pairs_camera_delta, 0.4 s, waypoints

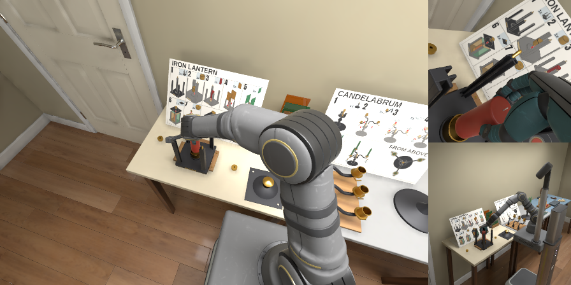R -75 -18 746, 0 58 82, -5 -81 58, 32, tips 13 18 104, 20 62 105, 5 62 105. Base. Head 16 56. Camera 748, 0 -56 -83

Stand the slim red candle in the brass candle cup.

position x=+0 y=-4 z=+14 rotation rx=-9.2 ry=-0.2 rz=+0.5 grip=-15 thumb thumb_x=+1 thumb_y=+13 thumb_z=-3 index index_x=-1 index_y=-7 index_z=-1 middle middle_x=+0 middle_y=-6 middle_z=-2 | base forward=+0 left=+0 turn_left=+0.0 | head pan=-0.1 tilt=+0.0
